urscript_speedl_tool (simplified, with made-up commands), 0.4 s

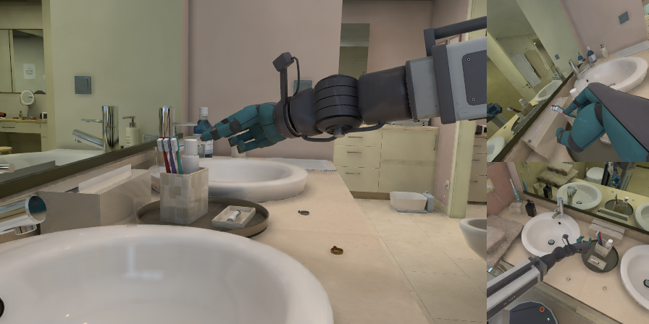R -57 60 712, -93 37 -1, -2 -3 100, 14, tips 15 24 122, 15 70 123, 6 36 87, -9 31 78, -18 32 70. Camera 254, 0 15 99, 100 -2 0

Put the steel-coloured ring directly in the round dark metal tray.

speedl(in_tool([-0.143, 0.169, -0.090, -0.54, -0.30, 0.40]), a=5)
rq_move(217)
set_thumb([0.000, 0.000, 0.000])
set_index([0.000, 0.000, 0.000])
set_middle([0.000, 0.000, 0.000])
set_ring([0.000, 0.000, 0.000])
set_little([0.000, 0.000, 0.000])
